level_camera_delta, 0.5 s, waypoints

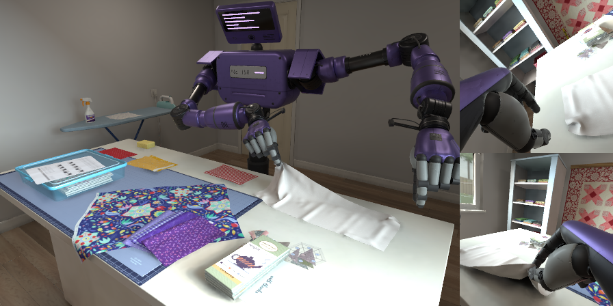R 201 472 1275, 37 76 -53, -36 -41 -84, 0, tips 27 82 214, 28 106 217, 12 79 110, -17 75 98, -39 73 89. L 619 481 936, -10 97 -22, 40 24 88, 28, tips 27 -44 218, 27 -120 220, 11 -76 130, -18 -70 116, -37 -69 104. Camera 591, -1 32 95, 100 2 0

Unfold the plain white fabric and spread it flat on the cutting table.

R519503484498492500501t502518492i503481494m500500500r500500499l501500500 L423523481519525487549t500533500i500468500m500500500r500500500l500500499
